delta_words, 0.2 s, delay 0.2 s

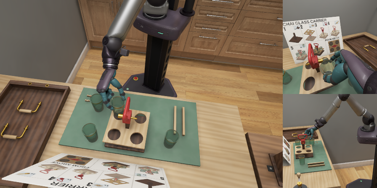R -72 576 396, 45 79 -42, -69 0 -73, 31, tips 15 14 124, 15 77 125, 6 45 63, -10 43 56, -22 42 51. Camera 734, 4 79 61, 100 -5 0

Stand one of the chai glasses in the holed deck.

R right 1 down 4 tipaway 0 close 15t502516498i502485497m500500500r500500500l500500500
